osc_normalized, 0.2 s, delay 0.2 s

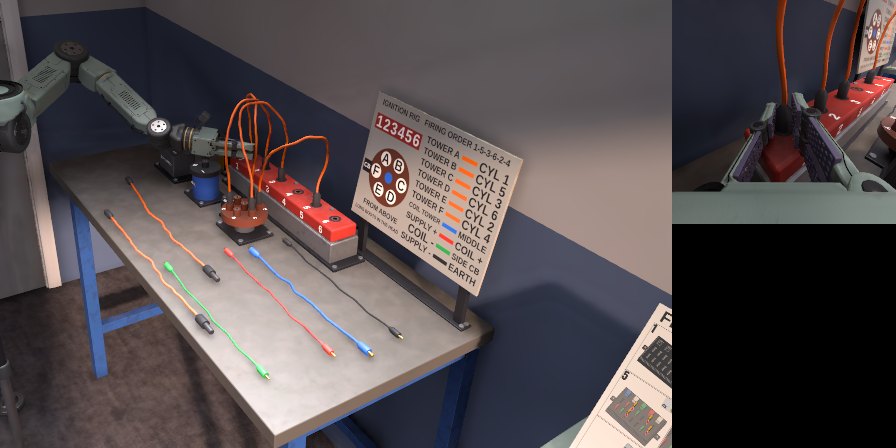R 819 -173 122, 82 -56 -8, -57 -82 0, 18. Base. Camera 76 -1790 909, 47 73 -50, 86 -51 7

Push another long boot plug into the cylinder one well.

[0.002, -0.001, -0.005, 0.000, 0.000, 0.000, 0.45, 0.000, 0.000, 0.000]
